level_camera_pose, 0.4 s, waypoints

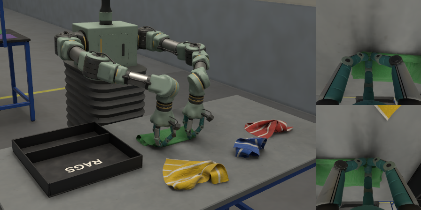R 34 633 1312, -5 100 8, -100 -4 -8, 2, tips 0 -15 145, 7 1 145, -5 2 145. L 161 634 1408, -6 100 7, -35 5 -93, 1, tips 0 14 145, 7 -1 145, -4 -2 145. Base. Camera 655, 1 34 94, 100 -4 0
R508658578495600508400496492002t500500500i500500500m500500500 L540659602494600507465505407001t500500500i500500500m500500500 B500500500

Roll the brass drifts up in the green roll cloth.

R509658577496600506400496493025t500494502i510509502m487509502 L542659601496600506465504407025t500506502i510490502m487491502
